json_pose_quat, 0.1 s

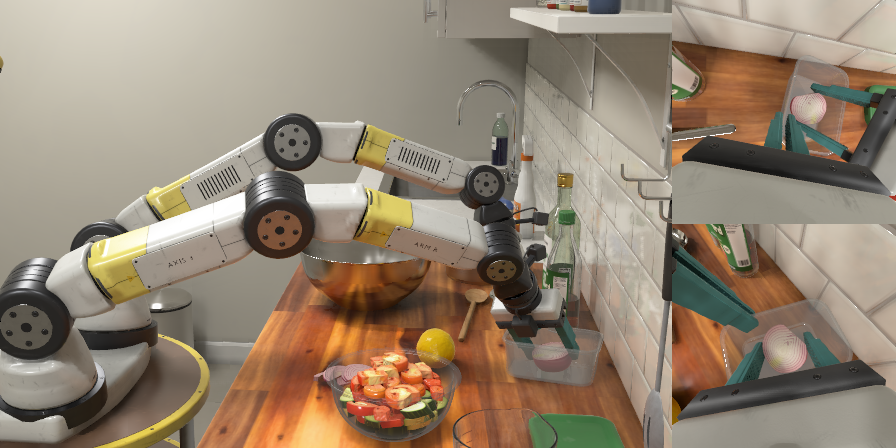R 881 110 41, 40 47 -79, 89 -41 21, 67. L 855 171 66, 37 -28 -89, -23 -95 21, 8. Camera 692 -1373 634, -12 96 -24, 99 12 -1
{"right": {"position": [0.881, 0.110, 0.041], "rotation": [0.083, -0.778, -0.537, -0.316], "gripper": 0.067}, "left": {"position": [0.855, 0.171, 0.066], "rotation": [0.126, 0.967, -0.090, 0.203], "gripper": 0.008}}

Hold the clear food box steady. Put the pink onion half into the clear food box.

{"right": {"position": [0.881, 0.110, 0.038], "rotation": [0.085, -0.779, -0.537, -0.312], "gripper": 0.078}, "left": {"rotation": [0.128, 0.967, -0.089, 0.203], "gripper": 0.000}}
